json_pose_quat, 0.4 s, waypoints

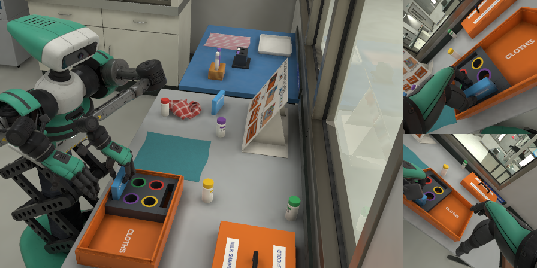R 439 -353 234, 1 1 -100, 91 41 1, 96, tips 15 -12 123, 21 106 124, 4 106 125, -13 107 122, -28 104 102. L 414 -122 96, -3 2 -100, -94 -33 2, 16, tips 15 -28 124, 22 -59 125, 7 -60 125, -10 -43 56, -22 -42 51. Base. Camera 1121 -993 1014, -36 75 -55, 89 45 4
{"right": {"position": [0.439, -0.353, 0.234], "rotation": [0.001, 0.542, 0.841, 0.005], "gripper": 0.096, "thumb": [0.015, -0.012, 0.123], "index": [0.021, 0.106, 0.124], "middle": [0.004, 0.106, 0.125], "ring": [-0.013, 0.107, 0.122], "little": [-0.028, 0.104, 0.102]}, "left": {"position": [0.414, -0.122, 0.096], "rotation": [0.000, -0.815, 0.579, 0.021], "gripper": 0.016, "thumb": [0.015, -0.028, 0.124], "index": [0.022, -0.059, 0.125], "middle": [0.007, -0.060, 0.125], "ring": [-0.010, -0.043, 0.056], "little": [-0.022, -0.042, 0.051]}, "base": [0.000, 0.000, 0.000]}

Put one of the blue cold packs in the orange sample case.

{"right": {"position": [0.438, -0.353, 0.235]}, "left": {"position": [0.414, -0.122, 0.087], "rotation": [0.000, -0.816, 0.578, 0.021], "gripper": 0.001, "thumb": [0.019, -0.056, 0.114], "index": [0.020, -0.043, 0.119], "middle": [0.006, -0.048, 0.119], "little": [-0.021, -0.042, 0.051]}}
